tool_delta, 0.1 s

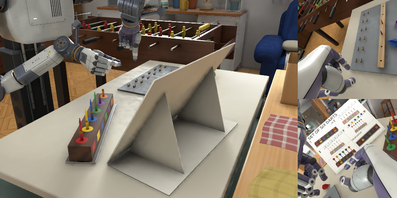R -117 287 1001, 95 27 13, 14 0 -99, 8, tips 15 30 125, 16 63 125, 6 43 74, -10 40 66, -22 39 59. L -55 272 1048, 0 100 0, 14 0 -99, 11, tips 15 -29 124, 15 -65 125, 6 -43 74, -10 -40 66, -21 -39 59. Base. Camera 448, 0 40 92, 100 0 0

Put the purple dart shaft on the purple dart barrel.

R490535467493500502501t500499500i499500501m500500500r500500500l500500500 L513488508500500481499t500501500i500500500m500500500r500500500l500500499
